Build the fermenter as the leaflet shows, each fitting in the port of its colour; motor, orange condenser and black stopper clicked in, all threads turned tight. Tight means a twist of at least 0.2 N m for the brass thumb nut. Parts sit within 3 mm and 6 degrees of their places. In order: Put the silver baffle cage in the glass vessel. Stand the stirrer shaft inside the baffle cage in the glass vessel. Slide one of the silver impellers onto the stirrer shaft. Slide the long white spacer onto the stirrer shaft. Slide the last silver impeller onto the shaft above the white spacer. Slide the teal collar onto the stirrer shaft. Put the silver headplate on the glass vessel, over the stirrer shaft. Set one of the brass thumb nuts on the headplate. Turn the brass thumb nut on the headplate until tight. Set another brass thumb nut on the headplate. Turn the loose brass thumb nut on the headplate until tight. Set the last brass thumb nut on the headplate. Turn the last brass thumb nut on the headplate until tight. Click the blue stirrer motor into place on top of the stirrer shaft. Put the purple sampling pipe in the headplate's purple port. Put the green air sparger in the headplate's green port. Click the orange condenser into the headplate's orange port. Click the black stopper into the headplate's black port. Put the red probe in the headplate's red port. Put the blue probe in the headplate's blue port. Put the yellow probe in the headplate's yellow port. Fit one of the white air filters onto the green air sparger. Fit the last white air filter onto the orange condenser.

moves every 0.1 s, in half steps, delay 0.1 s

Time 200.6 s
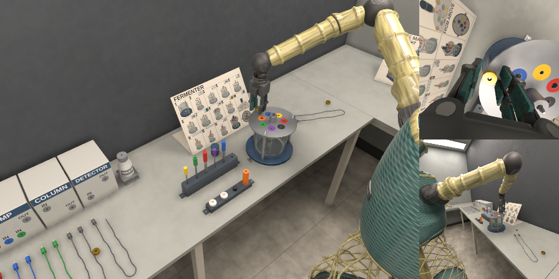C543 R549731551500600500582500442035e659627563

R500498498500396498500e507514505
R500498498500396500500
R502500500498398500500
R500498500498424500500
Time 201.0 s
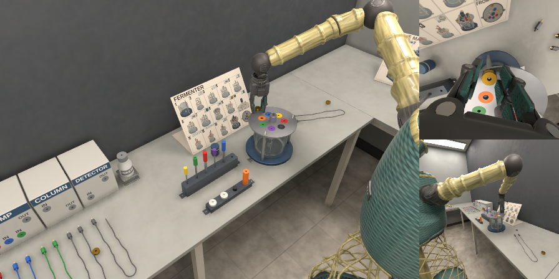C543 R549731551501600500598499518035e660630564

R500498498500466500500
hold
R500498498500500500464
hold
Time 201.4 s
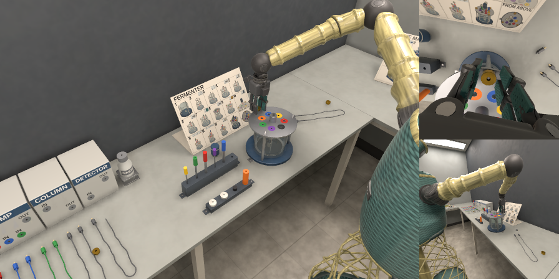C543 R549731551500600500586500550035e660630564

hold
hold
hold
R500500500502528500500e498502500
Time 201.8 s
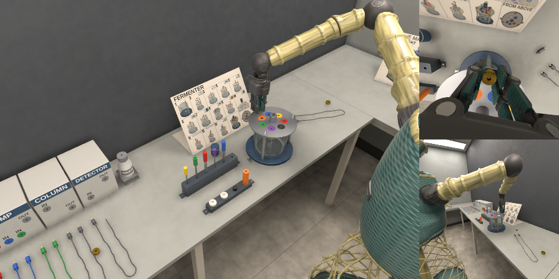C543 R549731551500600500586500550022e660630564

R500500500502570500500
R500500500502596500500e498492498
R500500500502604500500
R500500500502604500500
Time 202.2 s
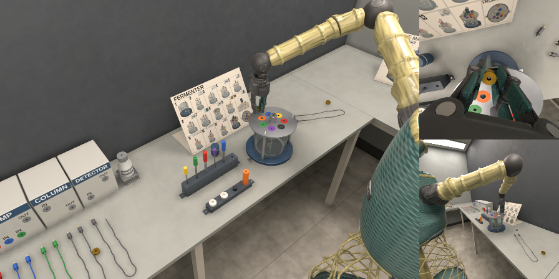C543 R549731551500600500600500508022e660629564

R500500500502604500500e497488497
R500500500502604500500
R500500500502604500500e493486495
R498500500502604500500
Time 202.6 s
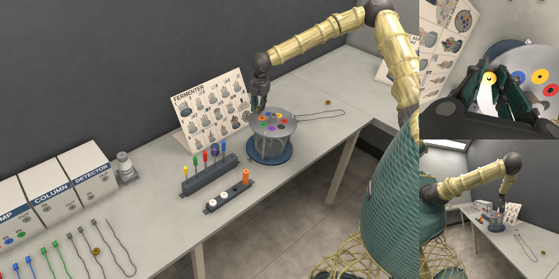C543 R550731551500600499576499435022e659627563

R498500500502604500500e493484495
R498498500502604500500
R498498502502604500500e497482495
R498498502502604500500
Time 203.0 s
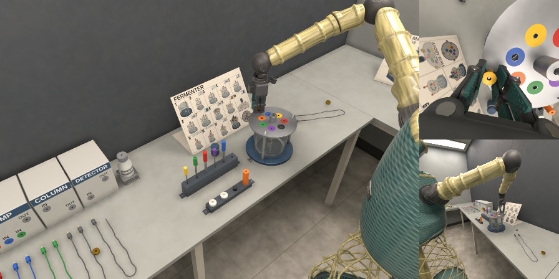C543 R550731551500600499506499400022e658623562

R498498502502604500500e490478492
R498498502502604500500
R498498502502604500500e490476492
R498498502502604500500
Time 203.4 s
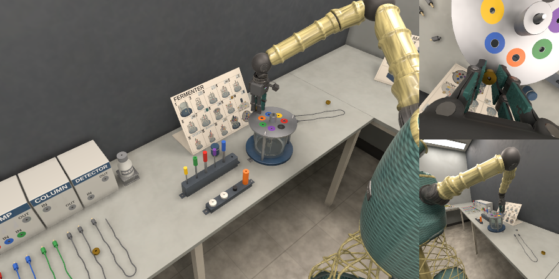C543 R550731551500600499433499426022e656619560

R498498502502604500500e487472488
R498498502502604500500
R498498502502604500500e484468485
R500498502502604500500
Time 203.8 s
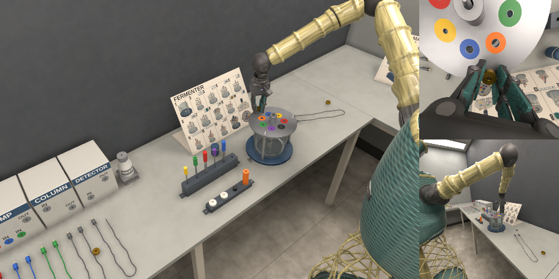C543 R549731551499600499400499495022e654613558

R500498502502602500500e480464482
R501498504502576500500
R500498502502534500500
hold
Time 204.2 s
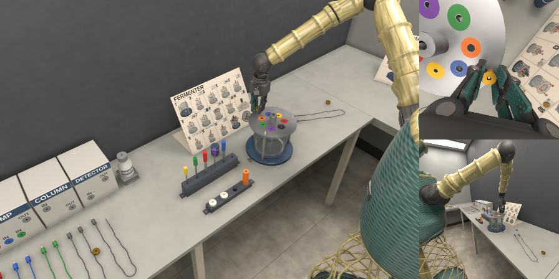C543 R549731551499600499421500561022e650607555

hold
R501498504502500500514
hold
R500498500
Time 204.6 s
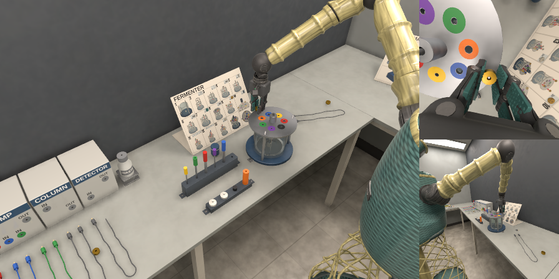C543 R549731551499600500424500565029e650606555

hold
R499498496500488500500
R500498498500450500500e513522512
R500500498500414500500e520534518
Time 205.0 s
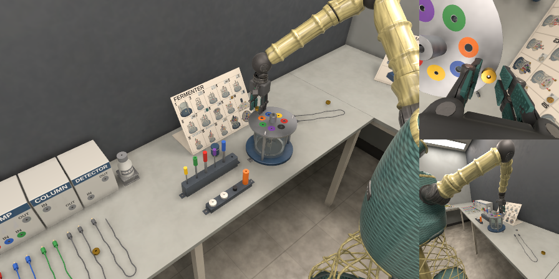C543 R549731551499600500421500562036e650606555

R502502500500400498500e518536518
R500500500500398498500
R500500498500396500500e517530513
R499498496500396500500
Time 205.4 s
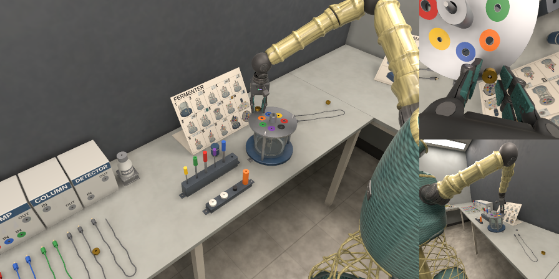C543 R549731552500600500400500496036e653613558

R502498498498396500500e515528511
R500500498500396500500e513528512
R500502498500396500500
R500498498500396500500e508522508
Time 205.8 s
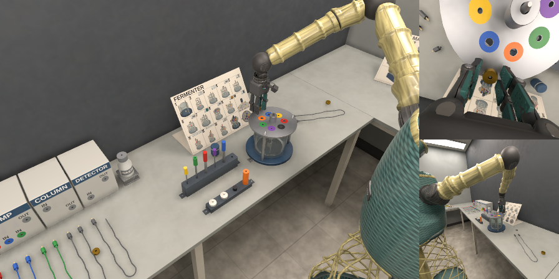C543 R549731551500600500433499425036e657619561

R500496498500398500500
R502500498500398500500e508520507
R500500498500396498500
R500500498500396498500e503518505
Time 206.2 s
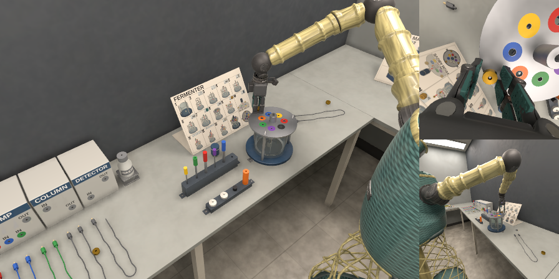C543 R550731551500600500506500400036e658624562

R498498498500396500500
R502500500498396500500
R500498498498396500500e507514505
R500500498500396500500
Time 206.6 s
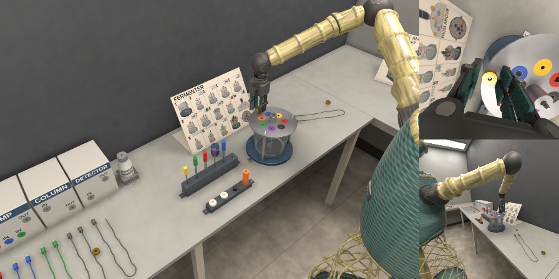C543 R550731552501600499576499435036e659626563

R500500498500396500500e503514503
R500498498500398500500
R502498500500398500500e505512503
R500498498500406500500
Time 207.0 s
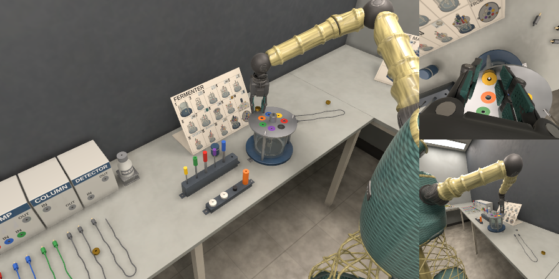C543 R549731551501600500600499508036e660629564

R500500498500444500500
R500498498500482500500
R500498498
R500498498500500500464
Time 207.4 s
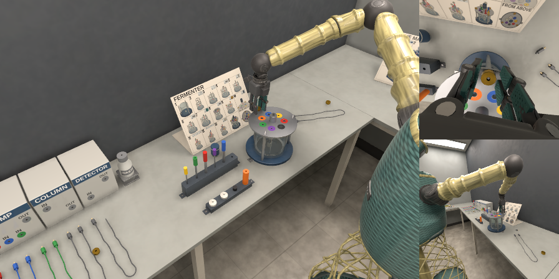C543 R549731552501600500586499550036e660630564

hold
hold
hold
R500500500500512500500
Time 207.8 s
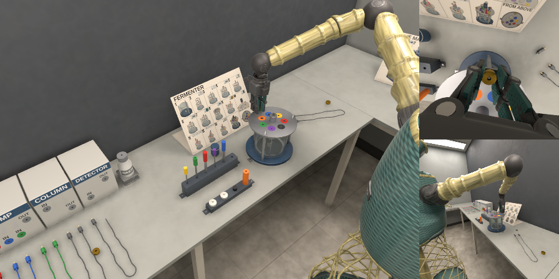C543 R549731551501600500586499550023e660630564

R500500500500550500500e500500500
R500500500502586500500
R500500500502600500500e498492498
R500500500502604500500
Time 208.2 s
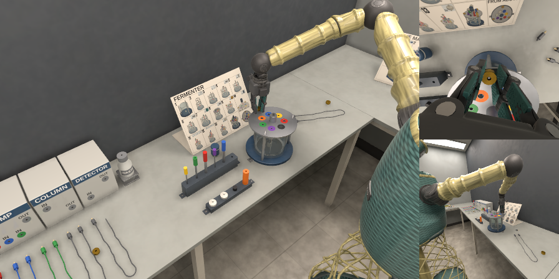C543 R549731551501600500598499517022e660629564

R500500500502604500500e495490497
R500500500502604500500
R500500500502604500500
R498498500502604500500e497486497
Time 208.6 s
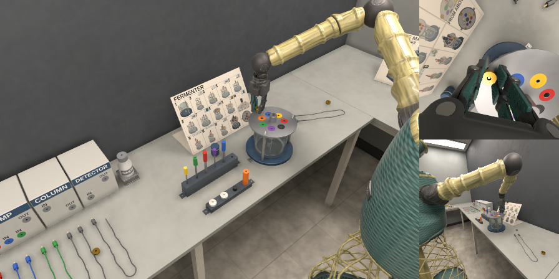C543 R550731551500600499582499442022e660627563

R498498500502604500500
R498498500502604500500e495484495
R498498500502604500500
R498498502502604500500e495484495
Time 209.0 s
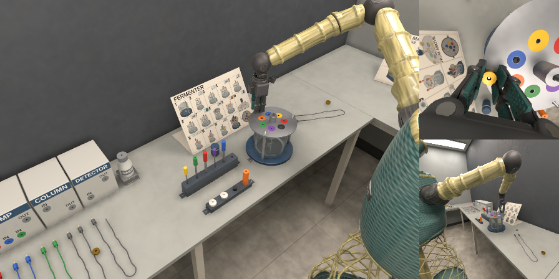C543 R550731551500600499516499401022e658624562

R498498502502604500500
R498498502502604500500e490476492
R498498502502604500500
R498498502502604500500e488476490
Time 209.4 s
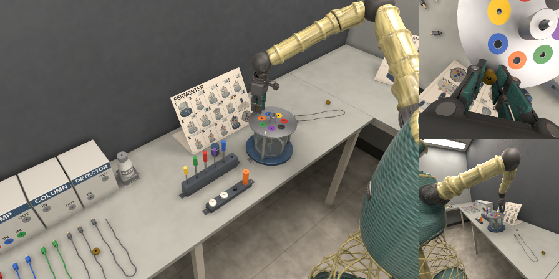C543 R550731551500600499441499419022e657620561

R498498502502604500500
R498498502502604500500e485472489
R498498502502604500500e485472487
R498498502502604500500e482468485
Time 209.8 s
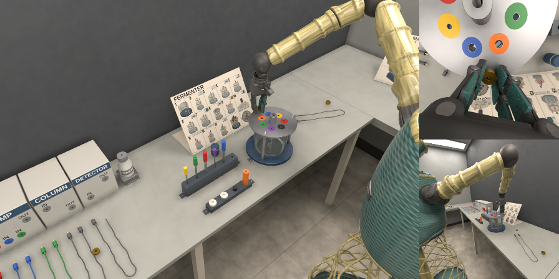C543 R549731551499600499401499486022e655615559

R501498504502604500500e480464482
R501498504502594500500e478464482
R501498504502554498500
R501498504502518498500
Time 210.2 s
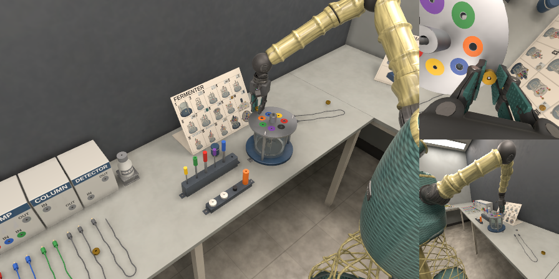C543 R549731551499600499419499558022e651608556

hold
hold
R501498504502498500514
hold
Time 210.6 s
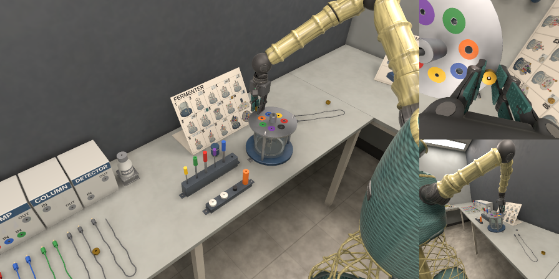C543 R549731551499600499424500565022e650607555

R500498500
hold
R499498496500490500500
R502500498500452500500e512520510
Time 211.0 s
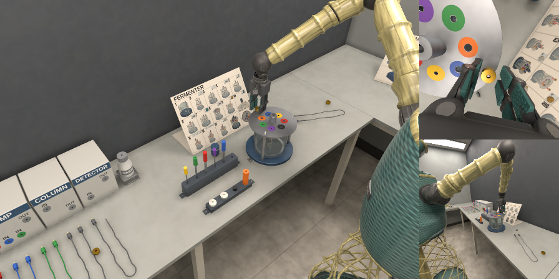C543 R549731552499600500423499564036e650607555

R502500500500414498500e518534517
R500500500500398498500
R500500498500396500500e518532515
R499498496500396500500
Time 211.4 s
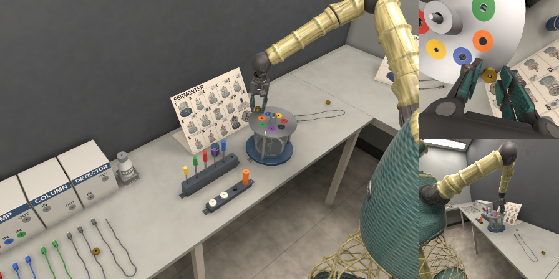C543 R550731552500600500401500515036e653612558

R500498498500398500500e515530513
R500498498500398500500
R500502500500396500500e510526510
R500500498500396500500
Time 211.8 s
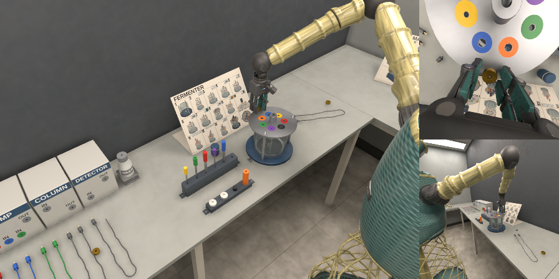C543 R549731551500600500420500440036e656618560

R500498498500396500500e506522507
R500498498500396498500
R500500498500396498500e506520507
R500500498500396500500
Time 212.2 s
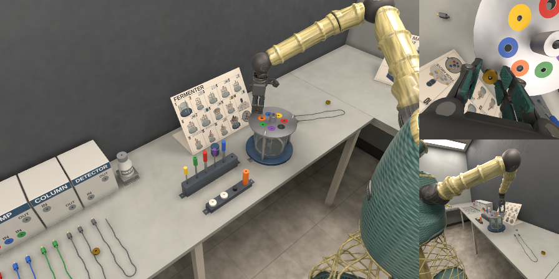C543 R549731552500600500487500401036e658623562

R500500498498398500500e510518506
R502498498498398500500
R500498498500396500500e507514505
R500498498500396500500
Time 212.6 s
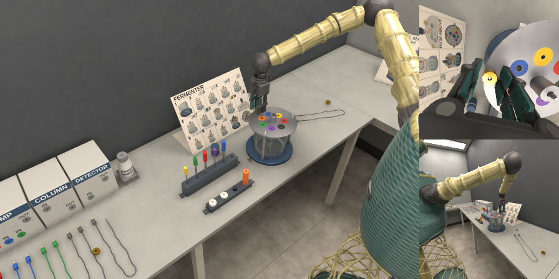C543 R550731551500600499561499421036e659627563

R500500498500396500500e503512503
R500498498500396500500
R502500498500396500500e505512503
R500500498500396500500
